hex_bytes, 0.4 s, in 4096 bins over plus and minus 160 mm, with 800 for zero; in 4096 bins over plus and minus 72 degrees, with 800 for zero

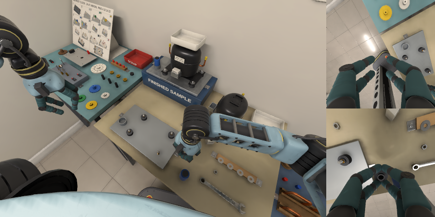R 85 509 169, 1 100 0, 65 -1 -76, 0, tips 19 -4 131, 19 8 131, -19 7 132, -19 -6 132. L -319 345 269, 0 100 0, 90 0 43, 23, tips 19 20 131, 19 -20 131, -19 -20 131, -19 20 131. Base. Camera 1379, 0 80 59, 100 0 0

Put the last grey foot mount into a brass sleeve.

56A55D7EA7FE806808FFF8008008008008008008008008008008008008027FD801800800800CA5800800800800800800800800800800800800800800800
